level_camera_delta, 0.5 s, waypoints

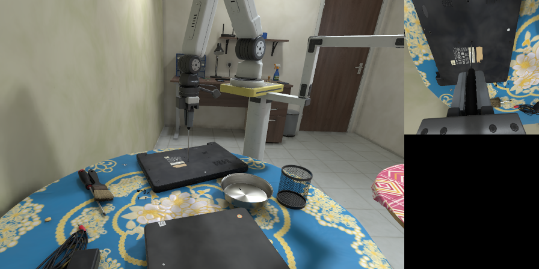R -36 229 738, 0 100 0, 49 0 -87, 11. Camera 401, 1 34 94, 100 -4 0

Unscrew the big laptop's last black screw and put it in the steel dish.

R500500501500612500489
